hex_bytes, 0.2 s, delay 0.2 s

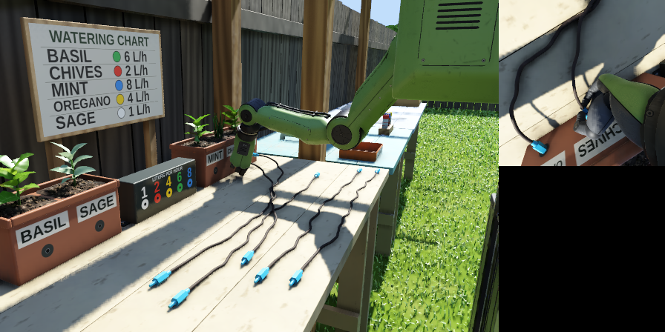R -20 337 1254, -11 50 86, -24 82 -51, 2, tips 18 32 105, 19 53 107, 6 44 73, -10 40 65. Base. Camera 370, 0 26 96, 100 0 0

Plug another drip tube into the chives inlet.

7F5823803800800800FFF7FC80E7FC8057F08048008007F18008007F1800800800
